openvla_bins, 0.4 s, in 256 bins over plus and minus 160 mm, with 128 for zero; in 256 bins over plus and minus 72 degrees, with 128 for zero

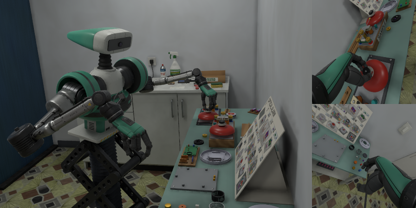R -65 167 1088, 7 96 28, 91 5 -40, 49, tips 15 14 124, 24 79 125, 6 79 125, -10 40 66, -21 39 60. L 313 22 1910, 7 96 28, -57 -19 80, 19, tips 25 -31 124, 23 -66 126, 5 -62 124, -10 -40 61, -21 -39 55. Base. Camera 648, -7 -96 -28

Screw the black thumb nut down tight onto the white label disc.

128 128 128 128 128 128 132 128 128 128 128 128 128 128 128 128 128 128 128 128 128 128 130 129 127 132 180 143 10 125 128 127 128 129 128 128 127 128 128 127 126 128 127 126 128 128 128
